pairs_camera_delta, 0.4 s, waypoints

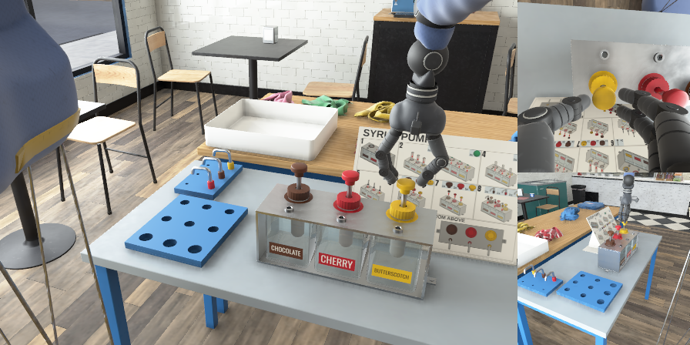R 331 6 1054, -1 89 46, -92 -18 34, 41, tips 0 -32 176, 15 32 178, -15 31 178. Base. Camera 727, -2 -90 -44

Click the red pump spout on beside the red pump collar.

position x=-52 y=-42 z=+25 rotation rx=+0.3 ry=+9.1 rz=+3.8 grip=+2 thumb thumb_x=+0 thumb_y=+0 thumb_z=+0 index index_x=+0 index_y=+1 index_z=+0 middle middle_x=+0 middle_y=+0 middle_z=+0 | base forward=+0 left=+0 turn_left=+0.0
